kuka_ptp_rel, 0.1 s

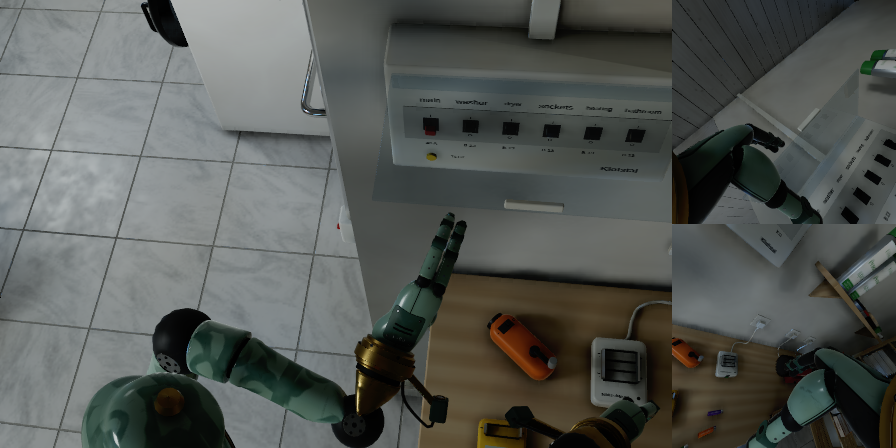R joints 155 3 1 66 -3 -52 0, 499 -188 1248, 0 0 -100, 100 0 0, 81, tips 13 -10 103, 18 89 104, 3 90 105. L joints 160 -1 63 89 50 93 -94, 440 45 1456, 82 52 -23, -30 5 -95, 81, tips 13 10 103, 18 -87 105, 3 -90 105. Torso joints 770. Camera 174 -275 2298, 21 44 -87, 80 -59 -11

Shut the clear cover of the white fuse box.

R: PTP_REL {A1 0.05, A2 0.01, A3 -0.01, A4 0.38, A5 -0.01, A6 0.33, A7 0.01}
L: PTP_REL {A1 -1.23, A2 1.26, A3 -0.28, A4 -0.51, A5 -1.64, A6 -1.07, A7 -0.49}
SET_torso({t1 1.1})
